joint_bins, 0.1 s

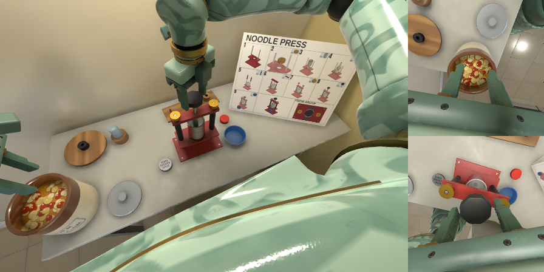R joints 104 38 -93 117 -119 108 19, 405 -135 265, 0 -1 -100, 43 -90 1, 60. L joints 69 61 -55 131 138 -136 24, 362 262 253, 0 0 -100, -100 6 0, 41. Torso joints 345. Base. Head -26 60. Camera 124 -29 584, 45 -22 -87, -43 -90 0

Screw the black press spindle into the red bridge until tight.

132 127 124 126 133 124 88 139 128 128 128 128 128 128 128 95 128 128 128 128 128 128
